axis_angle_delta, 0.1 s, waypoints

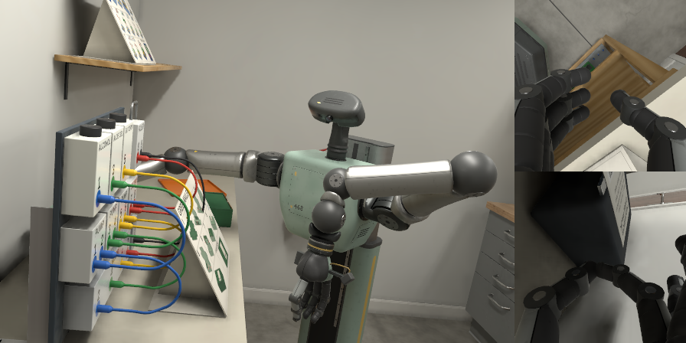R 746 -456 914, 65 68 -34, 29 18 94, 0, tips 0 -10 145, 23 80 144, 0 1 143, -23 80 145. L 472 230 920, 19 0 -98, 98 0 19, 20, tips 0 20 145, 23 -18 146, 0 -18 146, -23 -18 147. Base. Camera 1320 755 1451, -75 -63 -21, -66 74 13

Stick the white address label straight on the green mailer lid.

right position: -0.4 -0.1 0.2; gripper: 0.0; thumb: 0.0 0.1 -0.2; index: 0.0 -0.5 0.3; middle: 0.0 0.5 0.1; ring: 0.0 -0.2 0.0
left position: 0.1 0.0 0.0; rotation: 0.07 0.17 0.98 0.8; gripper: 2.1; thumb: 0.0 0.0 0.1; index: 0.0 0.0 0.0; middle: 0.0 0.1 0.0; ring: 0.0 0.0 0.0
base: 0.0 0.0 0.0
